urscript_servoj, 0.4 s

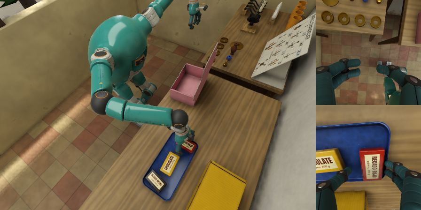R joints 125 75 -95 75 100 -72 -61, 663 -351 30, 21 -1 -98, 5 100 0, 75, tips 0 -47 145, 12 45 147, -12 46 147. L joints 150 117 -86 130 -67 102 -43, 366 357 173, 17 0 -99, 1 -100 0, 32, tips 0 25 130, 12 -24 130, -12 -24 130. Torso joints 323. Base. Camera 715 -604 785, -32 43 -84, 85 52 -6
servoj([2.1757, 1.3138, -1.6601, 1.3100, 1.7497, -1.2563, -1.0703]) # right
rq_move(103) # right
set_thumb([0.000, -0.047, 0.145]) # right
set_index([0.012, 0.045, 0.147]) # right
set_middle([-0.012, 0.046, 0.147]) # right
servoj([2.6255, 2.0478, -1.5009, 2.2695, -1.1681, 1.7739, -0.7574]) # left
rq_move(190) # left
set_thumb([0.000, 0.025, 0.130]) # left
set_index([0.012, -0.024, 0.130]) # left
set_middle([-0.012, -0.024, 0.130]) # left
set_torso([0.323])
set_base([0.000, 0.000, 0.0000])

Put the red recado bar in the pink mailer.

servoj([2.1736, 1.3138, -1.6595, 1.3110, 1.7477, -1.2527, -1.0692]) # right
rq_move(122) # right
set_thumb([0.000, -0.042, 0.145]) # right
set_index([0.012, 0.041, 0.147]) # right
set_middle([-0.012, 0.041, 0.147]) # right
set_base([0.000, 0.000, 0.0001])
